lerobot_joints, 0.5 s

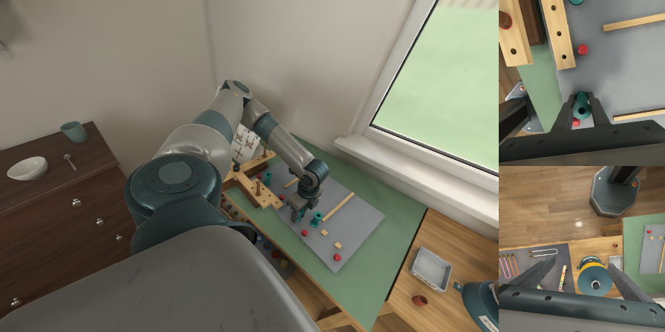R joints 112 48 -96 97 -74 99 -131, 604 -303 391, 0 0 -100, 0 100 0, 128. L joints 80 59 -113 125 66 -68 -10, 437 310 22, 0 0 -100, 99 13 0, 33. Torso joints 723. Base. Head 62 45. Camera 94 72 690, 33 62 -71, 88 -47 0
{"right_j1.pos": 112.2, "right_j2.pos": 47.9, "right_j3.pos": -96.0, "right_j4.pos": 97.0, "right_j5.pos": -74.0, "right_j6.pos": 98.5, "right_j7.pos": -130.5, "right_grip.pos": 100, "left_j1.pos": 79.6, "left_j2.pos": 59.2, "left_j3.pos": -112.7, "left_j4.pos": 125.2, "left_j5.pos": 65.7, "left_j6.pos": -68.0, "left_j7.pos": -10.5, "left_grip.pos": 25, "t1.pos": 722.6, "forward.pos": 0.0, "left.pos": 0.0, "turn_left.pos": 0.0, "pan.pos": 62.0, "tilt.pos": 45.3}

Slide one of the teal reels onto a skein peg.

{"right_j1.pos": 112.2, "right_j2.pos": 47.9, "right_j3.pos": -96.0, "right_j4.pos": 97.0, "right_j5.pos": -74.0, "right_j6.pos": 98.5, "right_j7.pos": -130.5, "right_grip.pos": 100, "left_j1.pos": 83.2, "left_j2.pos": 62.9, "left_j3.pos": -112.4, "left_j4.pos": 127.1, "left_j5.pos": 69.2, "left_j6.pos": -69.7, "left_j7.pos": -13.8, "left_grip.pos": 17, "t1.pos": 722.8, "forward.pos": 0.0, "left.pos": -0.1, "turn_left.pos": 0.0, "pan.pos": 61.9, "tilt.pos": 45.3}
